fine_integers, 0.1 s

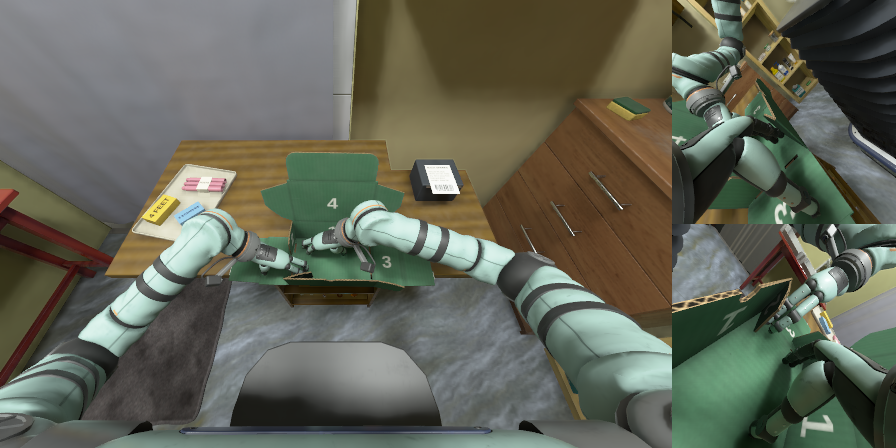R 411 28 773, 15 2 -99, 7 100 3, 81, tips 13 -9 102, 18 83 106, 4 90 105. L 349 127 786, 0 -5 -100, 3 100 -5, 81, tips 13 11 103, 17 -88 105, 3 -90 105. Base. Head 0 48. Camera 153 0 1317, 54 0 -84, 0 -100 0
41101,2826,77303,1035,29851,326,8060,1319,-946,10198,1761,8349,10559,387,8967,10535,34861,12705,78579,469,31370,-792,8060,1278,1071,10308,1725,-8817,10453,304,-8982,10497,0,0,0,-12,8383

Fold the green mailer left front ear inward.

41117,2686,76304,959,29873,77,6845,1340,-632,10297,1936,7351,10737,362,9022,10559,34005,12026,78344,473,31377,-852,8060,1291,1094,10305,1771,-8950,10408,283,-9091,10514,17,-20,-6,-7,8383
